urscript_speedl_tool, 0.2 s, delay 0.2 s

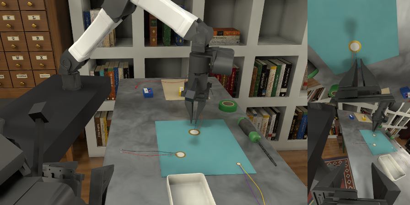R -114 302 375, 33 52 79, 94 -14 -31, 75. L 121 375 687, 1 100 8, -97 -1 23, 10. Camera 398, 0 42 91, 100 0 0

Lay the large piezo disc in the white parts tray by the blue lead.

speedl(in_tool([0.000, 0.000, 0.000, 0.00, 0.00, 0.00]), a=5) # right
rq_move(0) # right
speedl(in_tool([0.001, -0.006, 0.000, 0.02, 0.00, 0.00]), a=5) # left
rq_move(221) # left
